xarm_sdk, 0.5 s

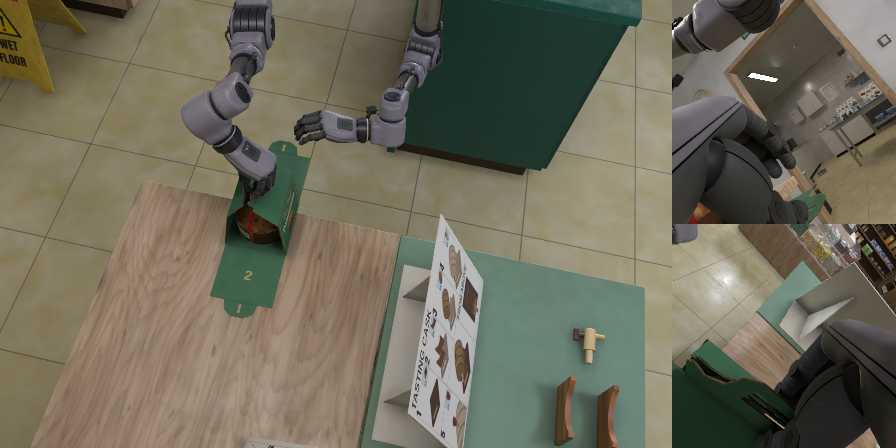R 664 33 205, 15 2 -99, -16 99 0, 15, tips 15 17 125, 20 47 124, 5 46 125, -11 47 122, -28 48 110. L 390 34 46, 27 -73 -63, -23 59 -78, 30, tips 15 -24 125, 22 -69 126, 5 -69 125, -13 -69 122, -33 -70 109. Base. Camera 1381 408 1488, -47 -13 -87, -35 94 5
right.set_servo_cartesian([663.7, 33.2, 204.7, -180.0, 8.5, -170.8])
right.set_gripper_position(133)
right.move_thumb(14.9, 16.8, 124.7)
right.move_index(20.4, 47.3, 124.3)
right.move_middle(5.0, 46.2, 125.3)
right.move_ring(-10.7, 46.9, 121.5)
right.move_little(-28.3, 48.2, 109.5)
left.set_servo_cartesian([390.2, 33.7, 46.1, -129.0, -0.2, -159.2])
left.set_gripper_position(264)
left.move_thumb(15.1, -24.4, 124.5)
left.move_index(22.4, -69.0, 125.7)
left.move_middle(5.0, -69.3, 125.2)
left.move_ring(-12.8, -69.4, 121.8)
left.move_little(-32.9, -70.3, 109.3)
base.move(0.0, 0.0, 0.0)

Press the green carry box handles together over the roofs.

right.set_servo_cartesian([662.0, 41.0, 206.6, -180.0, 8.5, -170.8])
right.set_gripper_position(0)
right.move_thumb(14.9, 21.2, 123.7)
right.move_index(20.4, 46.1, 124.3)
right.move_middle(5.0, 44.6, 124.6)
right.move_ring(-10.8, 46.9, 121.5)
right.move_little(-28.7, 48.7, 109.5)
left.set_servo_cartesian([390.2, 34.1, 46.1, -129.0, -0.3, -159.2])
left.set_gripper_position(265)
left.move_thumb(15.2, -24.2, 124.6)
left.move_index(22.4, -69.2, 125.8)
left.move_middle(5.0, -69.4, 125.2)
left.move_ring(-13.2, -69.3, 121.9)
left.move_little(-32.7, -70.7, 109.2)
